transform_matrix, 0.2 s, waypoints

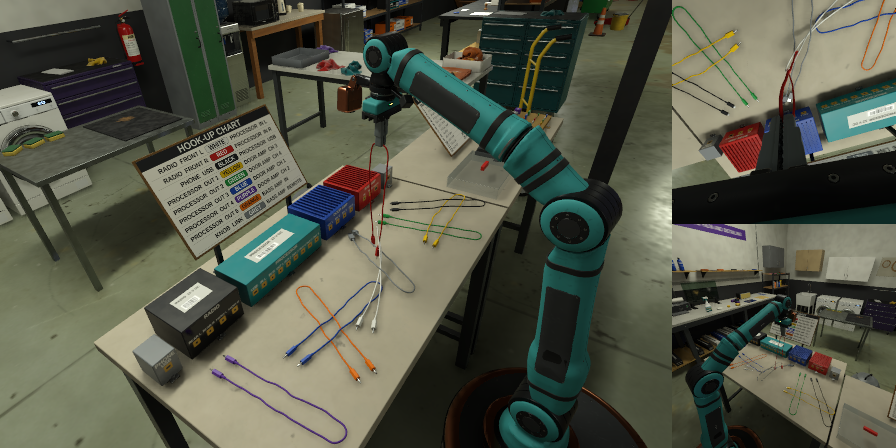R 565 -261 376, 5 -2 -100, 42 91 0, 2. Base. Camera 362 739 815, 27 -78 -57, -96 -29 -5
matrix: -0.908 0.416 0.051 0.565 0.415 0.909 -0.024 -0.261 -0.056 -0.001 -0.998 0.376; gripper: 0.002
base: 0.000 0.000 0.000

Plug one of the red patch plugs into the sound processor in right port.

matrix: -0.872 0.418 0.255 0.569 0.397 0.908 -0.130 -0.263 -0.287 -0.012 -0.958 0.487; gripper: 0.000
